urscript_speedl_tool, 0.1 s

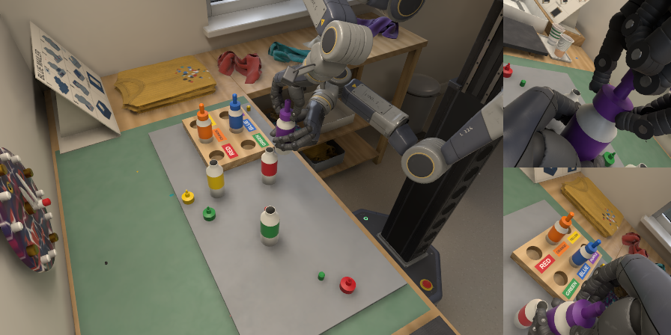R 75 470 642, 0 100 3, -61 -2 79, 24, tips 14 26 124, 23 65 125, 7 65 126, -10 43 56, -22 42 51. L 56 546 639, -91 36 -22, -24 0 97, 17, tips 16 -28 123, 24 -59 125, 6 -61 124, -10 -43 56, -22 -42 51. Base. Camera 731, -1 71 70, 100 1 0

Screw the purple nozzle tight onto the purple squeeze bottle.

speedl(in_tool([0.000, 0.000, 0.000, 0.00, 0.00, 0.00]), a=5) # right
rq_move(231) # right
set_thumb([0.000, 0.000, 0.000]) # right
set_index([0.000, 0.000, 0.000]) # right
set_middle([0.000, 0.000, 0.000]) # right
set_ring([0.000, 0.000, 0.000]) # right
set_little([0.000, 0.000, 0.000]) # right
speedl(in_tool([-0.001, -0.005, -0.004, 0.00, 0.00, 0.00]), a=5) # left
rq_move(250) # left
set_thumb([0.000, 0.000, 0.000]) # left
set_index([0.000, 0.000, 0.000]) # left
set_middle([0.000, 0.000, 0.000]) # left
set_ring([0.000, 0.000, 0.000]) # left
set_little([0.000, 0.000, 0.000]) # left
set_base([0.000, 0.000, 0.00])
